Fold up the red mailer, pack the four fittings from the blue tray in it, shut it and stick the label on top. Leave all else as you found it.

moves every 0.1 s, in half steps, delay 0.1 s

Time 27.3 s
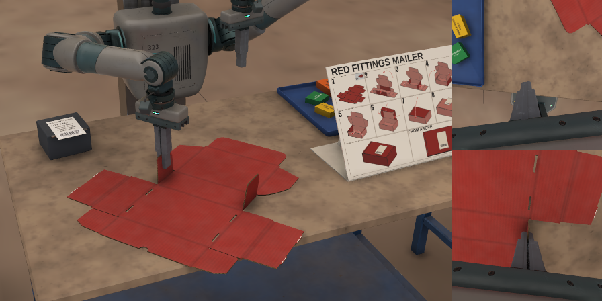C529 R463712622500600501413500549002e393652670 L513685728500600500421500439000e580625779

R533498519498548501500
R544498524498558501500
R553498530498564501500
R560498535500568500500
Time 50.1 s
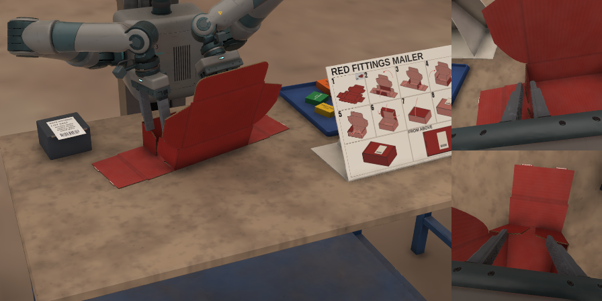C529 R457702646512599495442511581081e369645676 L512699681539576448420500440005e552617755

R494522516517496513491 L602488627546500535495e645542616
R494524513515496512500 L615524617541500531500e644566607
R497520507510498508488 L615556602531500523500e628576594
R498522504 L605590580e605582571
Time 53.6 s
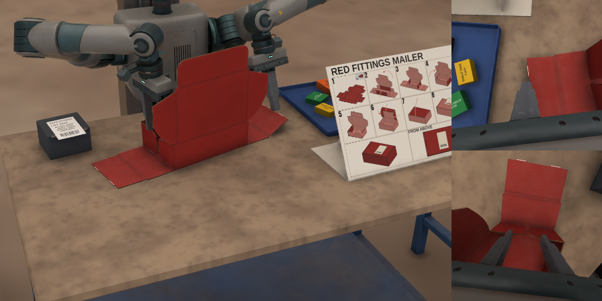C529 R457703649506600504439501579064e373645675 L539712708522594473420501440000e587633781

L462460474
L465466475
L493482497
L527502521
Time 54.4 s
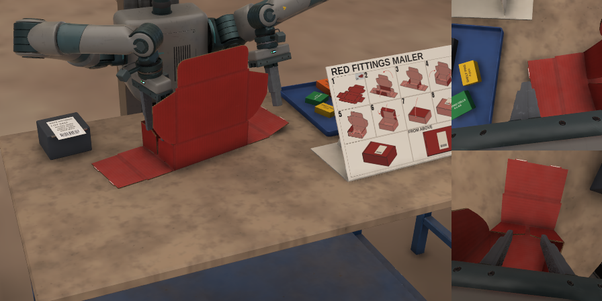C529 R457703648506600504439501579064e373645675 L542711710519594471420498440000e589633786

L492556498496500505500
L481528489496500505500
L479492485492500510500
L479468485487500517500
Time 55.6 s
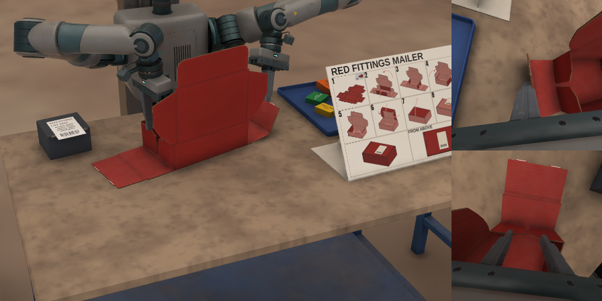C529 R457703648506600504439501579064e373645675 L529710701490585449427459445000e598644793

L487544491
L493542497
L496530498
hold
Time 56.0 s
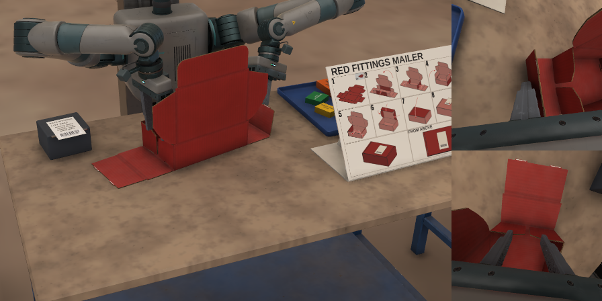C529 R457703648506600504439501579064e373645675 L527716699487584447429455446000e599648790

hold
hold
hold
L496494498
L495488496
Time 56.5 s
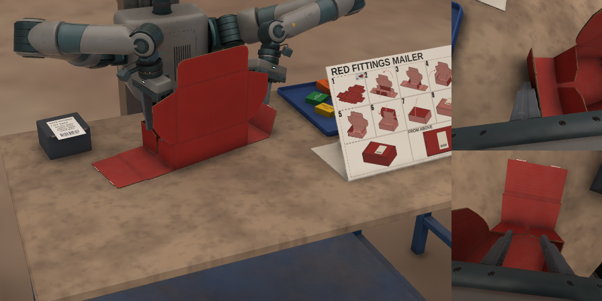C529 R457703648506600504439501579064e373645675 L527718699487584447429455446000e599649790

L495480496
L492476495498500501500
L491472494497500502500e495486503
L487470491
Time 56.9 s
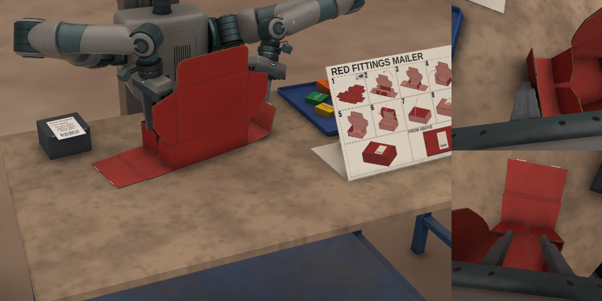C529 R457703648506600504439501579064e373645675 L527715699487584447429455446000e599648790

L486468490496500505500
L483466487496500505500
L481466486494500506500
L481466486493500507510
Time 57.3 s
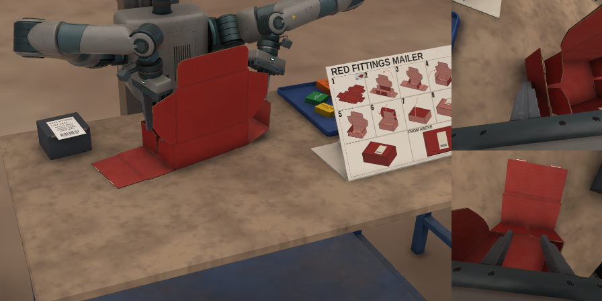C529 R457703648506600504439501579064e373645675 L525709698485583446430452447000e598646791

L478468483492500510500
L475472480491500508518
L469480477483492504500
L465486475473486498521
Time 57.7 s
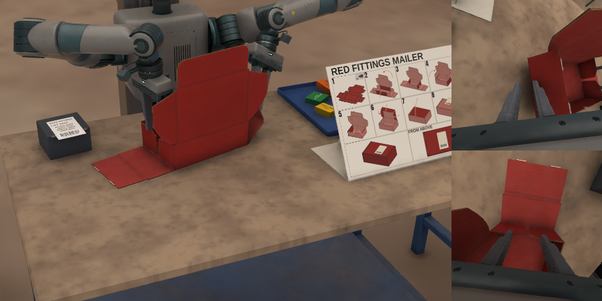C529 R457703649506600504439501579064e373645675 L522704695481579442432447449027e598645791

L462492470467480500500e482490461
L459496465464482504507e479500449
L457496459471484502500
L458492456479486497500
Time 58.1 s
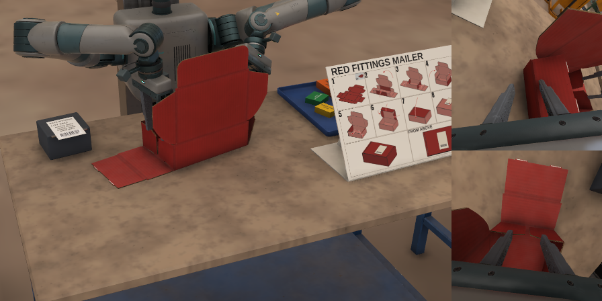C529 R457703649506600504439501579064e373645675 L516703690488566426438437453056e595644785

L469492466490490495500
L482496479
hold
hold
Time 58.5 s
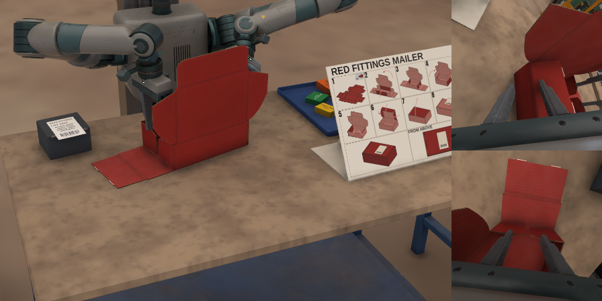C529 R457703649506600504439501579064e373645675 L511701685493561421440435454055e590642775

hold
L493496481503496486500
L486492464507490470494
L483496451511488455500e388420410
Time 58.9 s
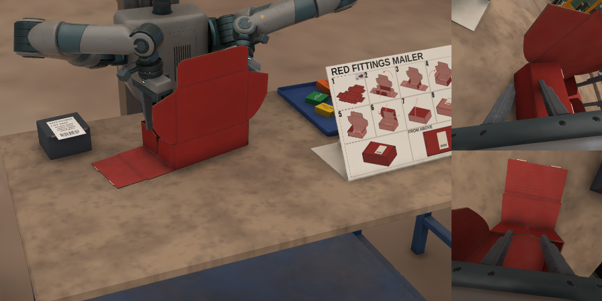C529 R457703649506600504439500579064e373645675 L511701684496562421438437454054e589641774

L488508451513486446496e374420407
L499524458518490443500
R496522500 L509540466520492442500
L515552476522494441500
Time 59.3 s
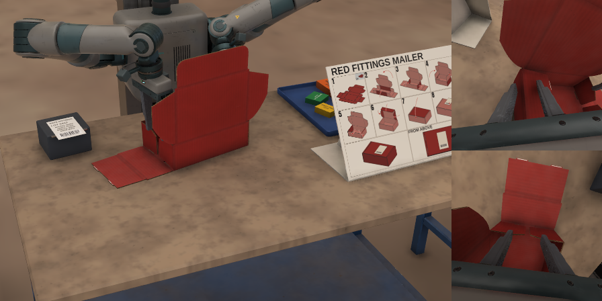C529 R457703649506600504439500579064e373645675 L509702676520565427426461445045e570629759

L518556484519494445492e391486422
L517552494513496454500
L517542501509496466485
L516528506505498475500
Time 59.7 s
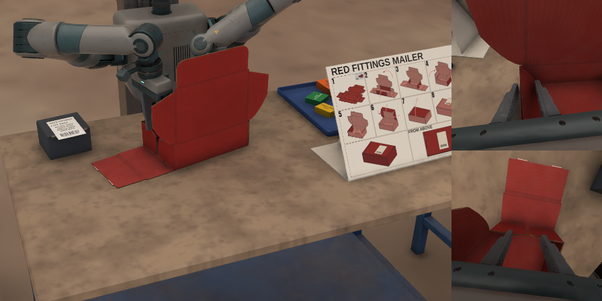C529 R457703648506600504439501579064e373645675 L511711673541563434420490441028e553625747

L513520506504498481490
L513512506503498486484
hold
L507506503
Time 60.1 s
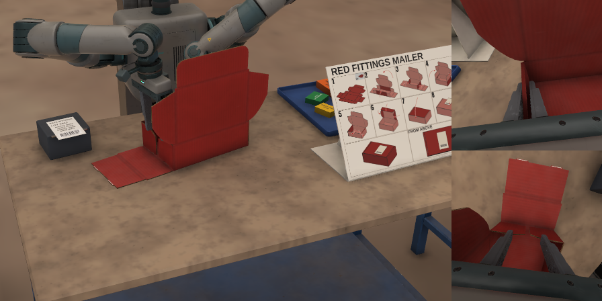C529 R456703648506600504439501579064e373645675 L513713674547559435420499440012e546625742

L506508501
hold
L506512501
L506520501
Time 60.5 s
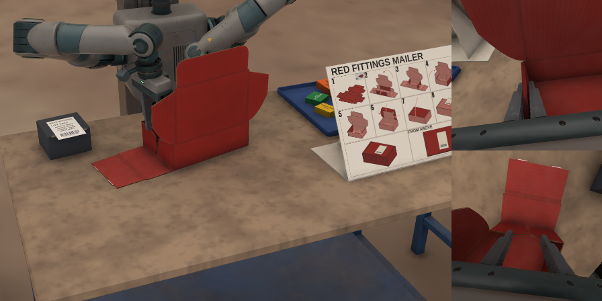C529 R456703648506600504439501579064e373645675 L513713674547559435420499441011e546626742

L506530501
L506536501502498499500
L504538502
L506542501e488522477
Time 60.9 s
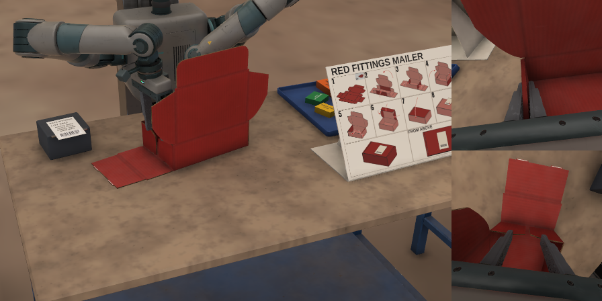C529 R456703648506600504439501579064e373645675 L513716674547560435420499440010e547627741

L504544500
L506540498
L507534496
L508530495
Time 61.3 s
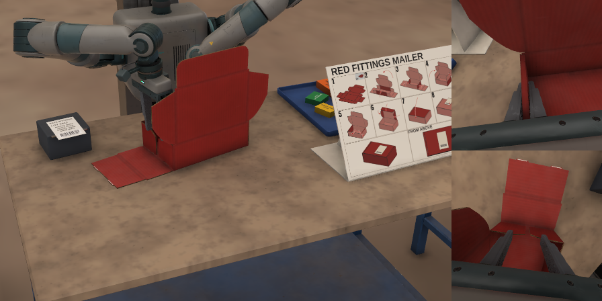C529 R456703648506600504439501579064e374645675 L512718675545564439420499440010e548628741

hold
hold
R486484500499490503500 L510518494
R470456498497478507500 L510510494
R441460490491452508500e469484515 L510508494
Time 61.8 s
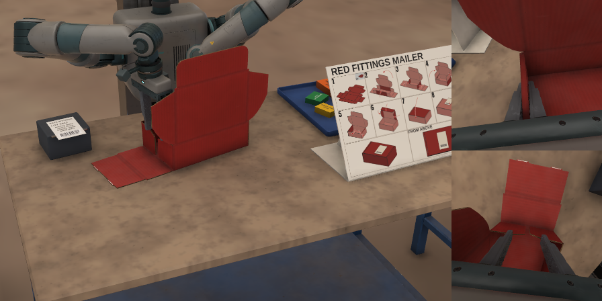C529 R455702648505600504437500577067e374645675 L512719675545565439420499440010e548628741

R418480483484428512492
R405516473480412513500
R404530461477406512487
R411534450475406509500e417540511
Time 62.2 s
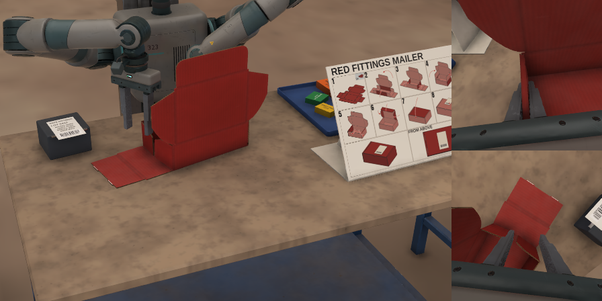C529 R442700645499600495411501546047e366645677 L512718675545565439420499440010e548628742

R420534442474404507487e414542514
R430534431473404503500e414548517
R440534424474404500487
R449534416475404495500
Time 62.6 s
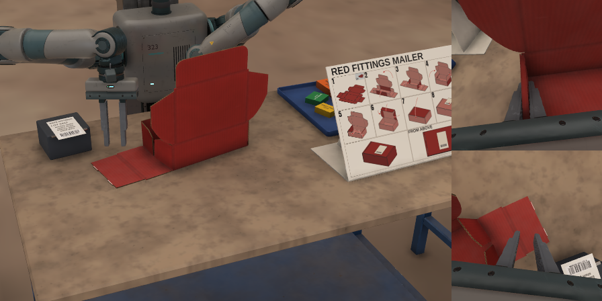C529 R428706635503598480400501491021e351652679 L512718675545564438420499441010e548628741

R457536414476410492489
R469542429481430493500
R482550452487454494494
R493556478
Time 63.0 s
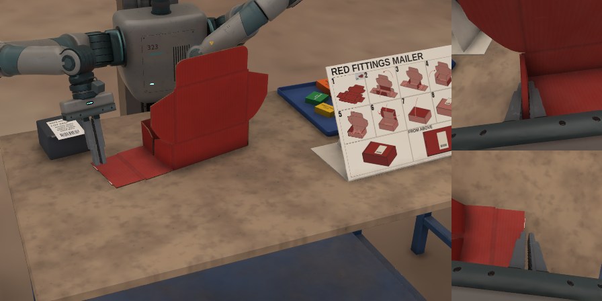C529 R421712621518595473416501445000e338663682 L512718675545564438419500441010e548628742

R497556492497492499500e488526500
R502540499498498501500e496510500
Re498502501
hold
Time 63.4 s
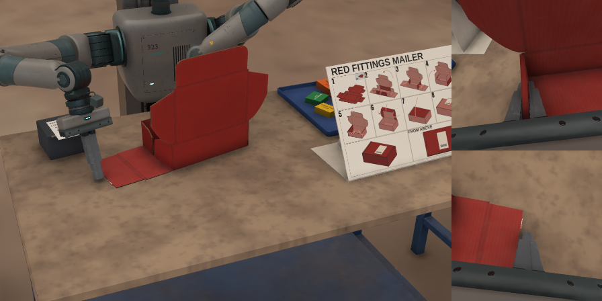C529 R421721619521594473420500440000e336668682 L512718675545564438419499441010e548628741

R501502502
hold
R502502503
R504502510500502500500
R508500516
R513500520
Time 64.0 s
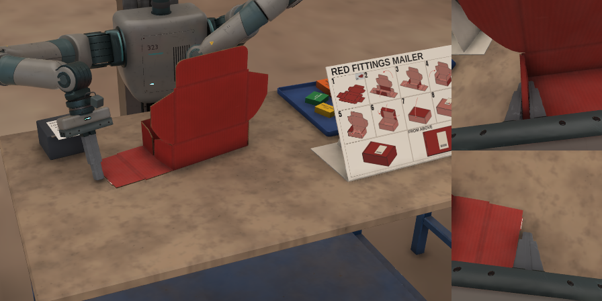C529 R421721619520594472420500440000e336668683 L512718675545564438419500441010e548628742

R516500518
R515490512
R513480509
R514464510502500499500
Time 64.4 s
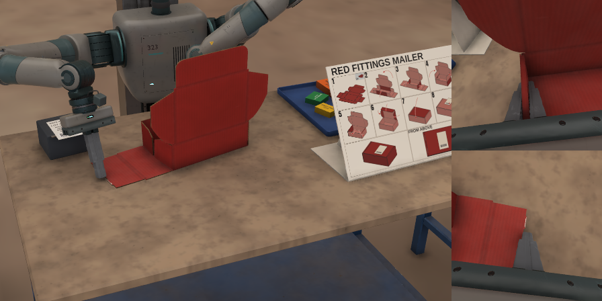C529 R422721621520594471419499441000e336667683 L512718675545564438419500441010e548628742

R517456513
R521452515
R525454517
R528456522
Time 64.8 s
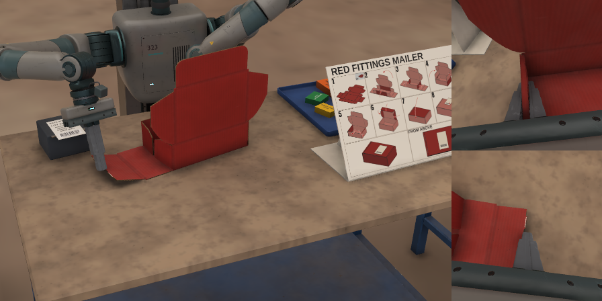C529 R423714622519594471419498441000e337665682 L512718675545564438419499441010e548628742

R532458525
R537462528
R536470527
R506484506
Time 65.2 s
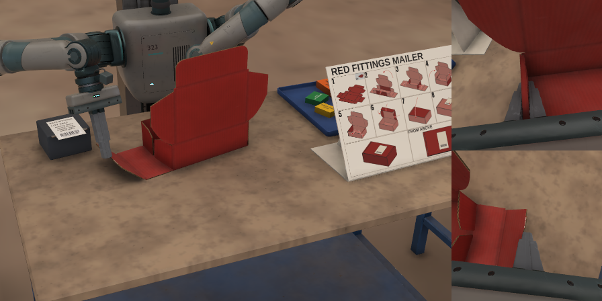C529 R427707625519594471419499441000e340661682 L512718675545564438419499441010e548628742

R473504479e485506507
R450536463504500495500
R450562463505500492500
R469580477505500492500
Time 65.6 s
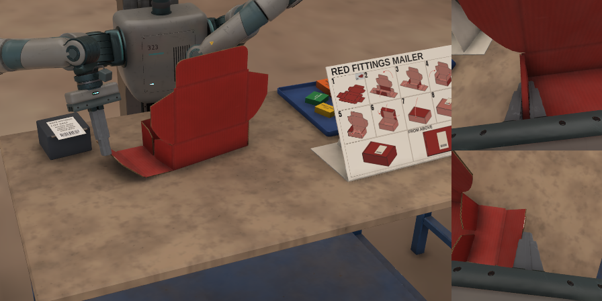C529 R425706623520594472419500441000e339661682 L512718675545564438419499441010e548628742

R486578490506500494500
R505554504504500495500
R517526513504500495500
R521492518507500488500
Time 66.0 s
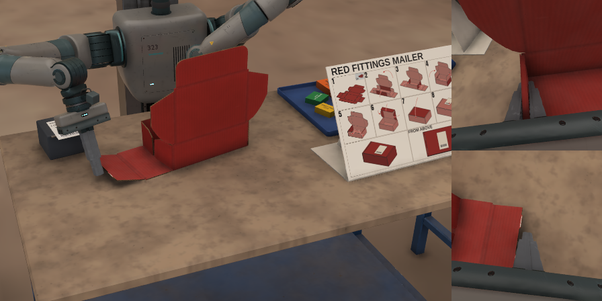C529 R421719620524594475419505441000e334669683 L512718675545564438419499441010e548628742

R521468515513500483500
R521454515518500477500
R526452519521500473500
R539456527521500470500e497500502
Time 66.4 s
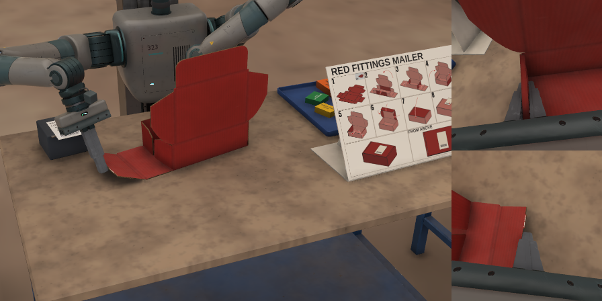C529 R424716623532593481420516442000e334669683 L512718675545564438419499441010e548628742

R548464534521500470500
R557480542521500473500
R558496543518500477500
R545520533513500483500
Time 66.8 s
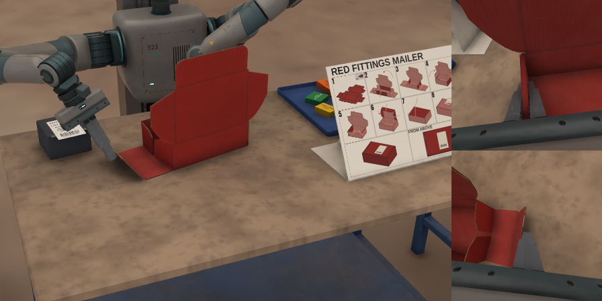C529 R430710628547588492425536445000e333670684 L512718675545564438419499441010e548628742

R527536521
R513544509
R506542506502498499500
R504530502
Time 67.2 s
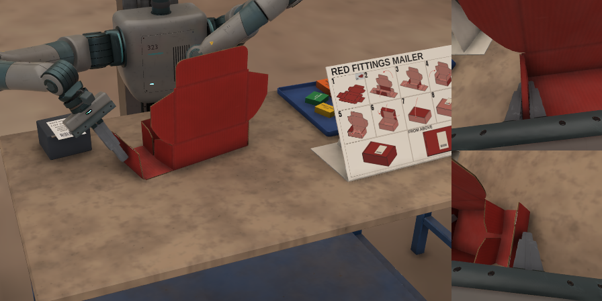C529 R436714632554584497428545447000e332673683 L512718675545564438419499441010e548628742

R504518502
R504508502500500500500
hold
hold
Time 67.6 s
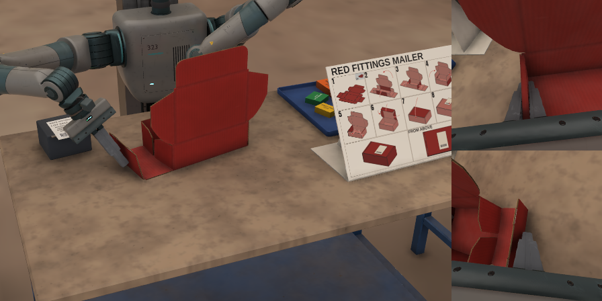C529 R436717632555584497428545447000e332675683 L512718675545564438419499441010e548628742

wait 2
R505498504
R503490505500502500500
R506482506
R507476507
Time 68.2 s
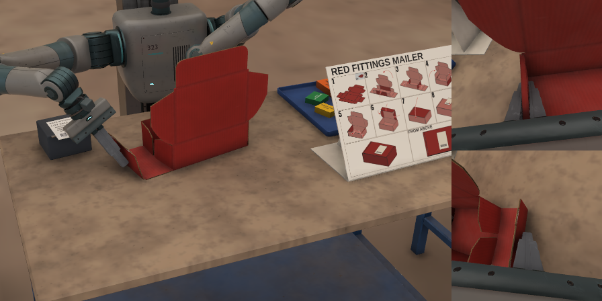C529 R436717632555584497428545448000e332675683 L512718675545564438419499441010e548628742

R510474508502500499500
R511472510503500498500e506484498
R515468512
R517466513504500495500
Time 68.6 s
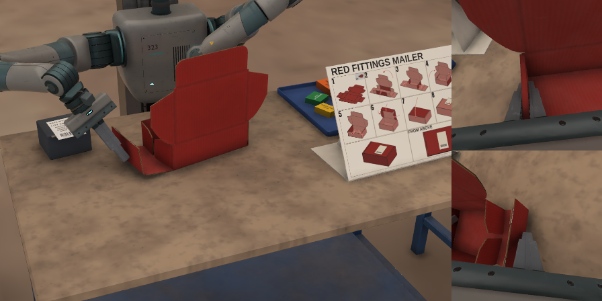C529 R437713633555583497428546449000e332673683 L512718675545564438419499441010e548628742

R519464514506498494500
R519466514506498491510
R522468517506500491500
R526474519505502490518
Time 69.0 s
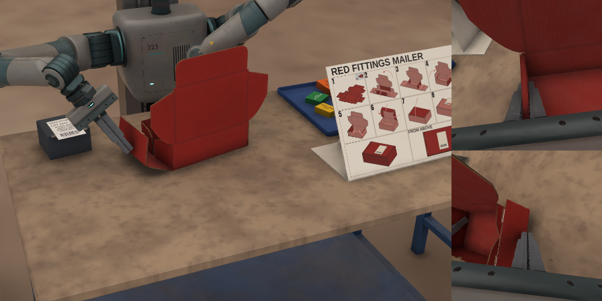C529 R439707634558582499429550450010e333671683 L512718675545564438419499441010e548628742

R531478523498508482500
R535486525493514474521
R539492527491518468500
R544496529493518467506
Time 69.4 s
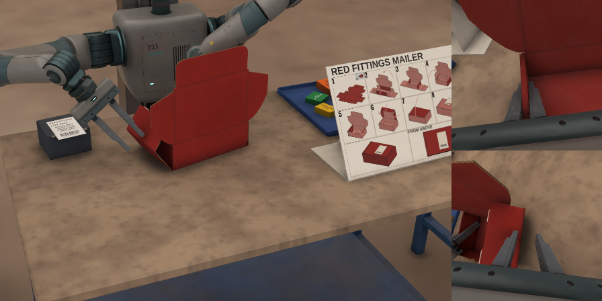C529 R444703638565576497432556453049e331672685 L512718675545564438419500441010e548628741

R553496528492516472500
R557492526490514480500
R545494519492510491500e502494499
R527496509e505492497
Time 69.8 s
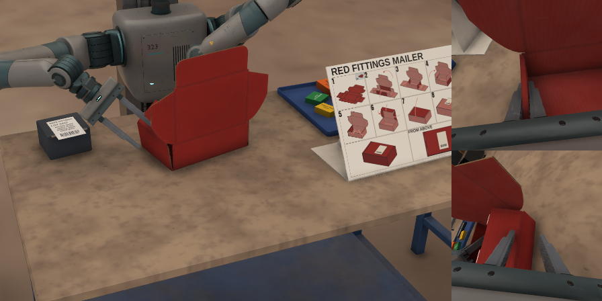C529 R452702642577563486438565456055e326676688 L512718675545564438419500441010e548628741

Re503494498
hold
hold
R520496502487504509500
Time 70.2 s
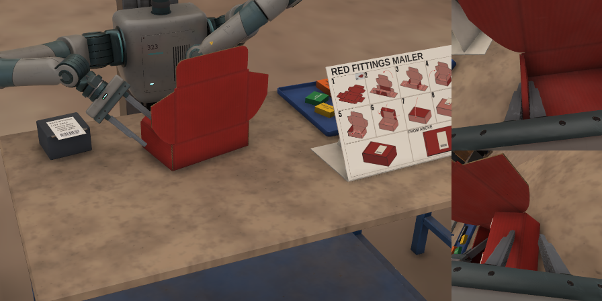C529 R454701643577561483438566457055e326675688 L512718675545564438420500441010e548628741

R537494502473508517495
R552498500461512525500
R553506494454512529491
R544524486452510533500
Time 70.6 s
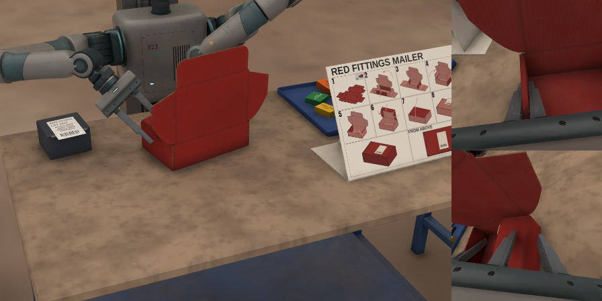C529 R460701644571564470431553451045e330671685 L513718675546564438420500440010e548628741

R530540481450508537500e575464464
R518552477451506538500
R509556477454506536492
R502550480462504526500
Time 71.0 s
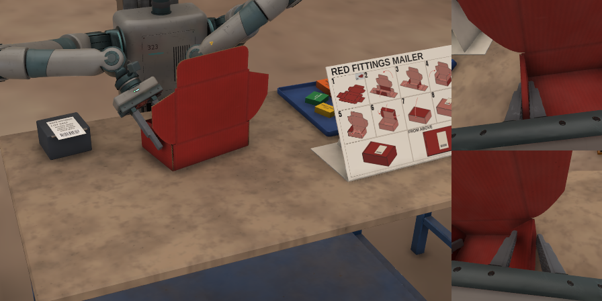C529 R465707641556565449421523443038e342665680 L513718675546564438420500440010e548628741

R495542484471504518485
R492526488477502512500
R492520491483502511490
R492514491488502508485
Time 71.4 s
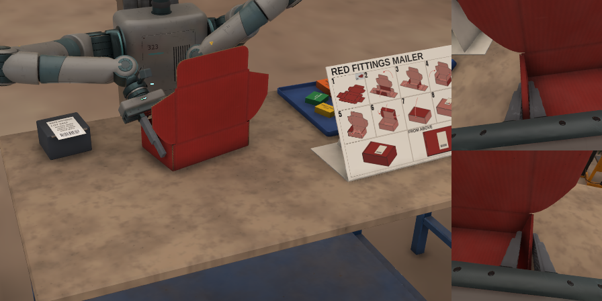C529 R465712639548561437419504442020e348666676 L513718675546564438420500440010e548628741

hold
R498508494
R500510496
R500512496499502503496
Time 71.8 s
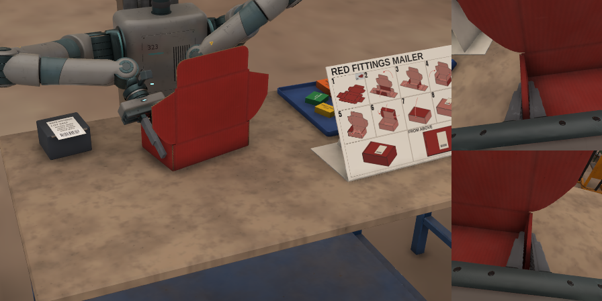C529 R464713638548559435419501442012e348666676 L513718675546564438420500440010e548628741

R500514496
R500522496
R500532496
R499538498
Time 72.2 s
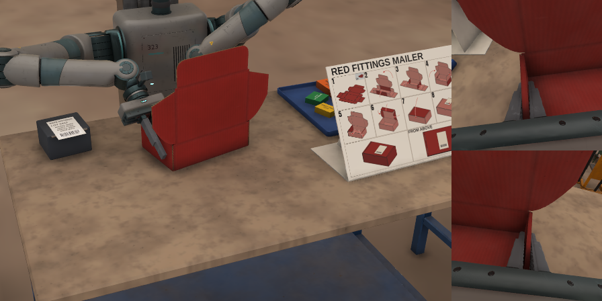C529 R464714638547559434419500442011e348667676 L513718675546564438420500440010e548628741

R499540498
R499544498
R501548497
R502544496
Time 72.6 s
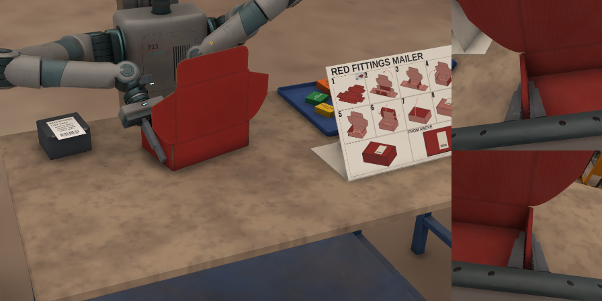C529 R463717638546562436419500442011e349668675 L513718675546564438420500440010e548628741

R503538493
hold
hold
R505504492490500492516e496512500 L507496493489500490516
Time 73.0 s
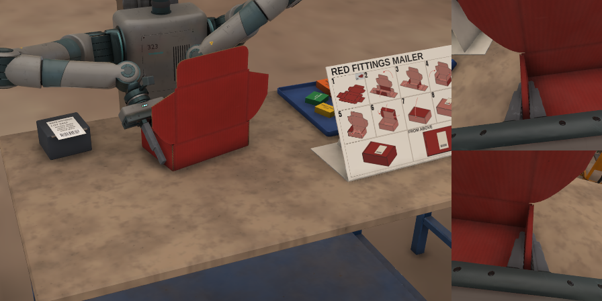C529 R463718639545564437419500442010e349667675 L513718675546564438420500440010e548628741

R506482494491498494500 L506480491490502492500
R507468493 L507470493
R506462494 L507468496
L502472503
